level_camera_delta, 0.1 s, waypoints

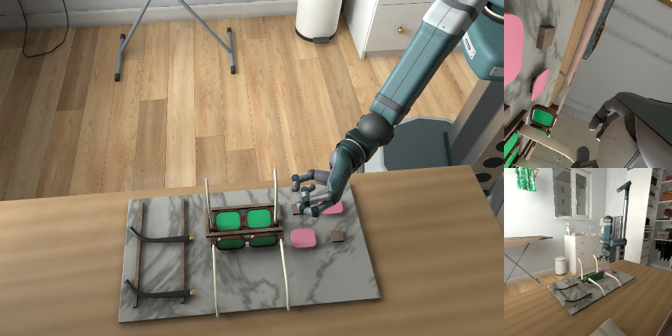R 80 729 446, -96 26 -14, 9 -22 -97, 17, tips 17 24 106, 17 70 107, 6 44 74. Base. Camera 846, 0 81 58, 100 0 0

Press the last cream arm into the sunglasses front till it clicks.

R503487499488503483499t500499500i500500501m500500500 B500500500
